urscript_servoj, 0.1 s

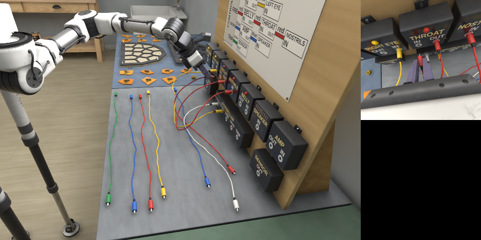R joints -67 100 84 104 -75 -63 -44, 859 119 180, 64 1 -77, 1 -100 0, 11. Torso joints 628. Base. Camera 574 -711 574, 18 79 -58, 98 -19 5
servoj([-1.1653, 1.7466, 1.4681, 1.8136, -1.3011, -1.0951, -0.7754])
rq_move(228)
set_torso([0.628])
set_base([0.000, 0.000, 0.0000])

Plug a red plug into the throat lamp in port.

servoj([-1.1503, 1.7483, 1.4735, 1.7920, -1.2962, -1.0891, -0.7657])
rq_move(255)
set_base([0.000, 0.000, -0.0001])
